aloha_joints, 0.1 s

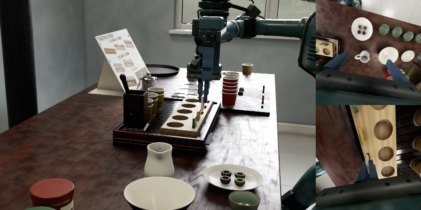R joints 89 21 -93 93 -91 87 -18, 457 -46 117, -1 0 -100, 100 0 -1, 6. L joints -17 114 31 106 115 -94 27, 381 387 301, 0 0 -100, 0 100 0, 110. Torso joints 337. Base. Camera 264 1299 476, 24 -93 -27, -97 -26 2
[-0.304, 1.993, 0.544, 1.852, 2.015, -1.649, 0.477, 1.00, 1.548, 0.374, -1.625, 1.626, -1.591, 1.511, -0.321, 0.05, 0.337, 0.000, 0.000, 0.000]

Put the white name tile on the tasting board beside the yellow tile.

[-0.305, 1.991, 0.543, 1.853, 2.014, -1.648, 0.477, 1.00, 1.558, 0.377, -1.644, 1.628, -1.584, 1.494, -0.322, 0.00, 0.338, 0.000, 0.000, 0.000]
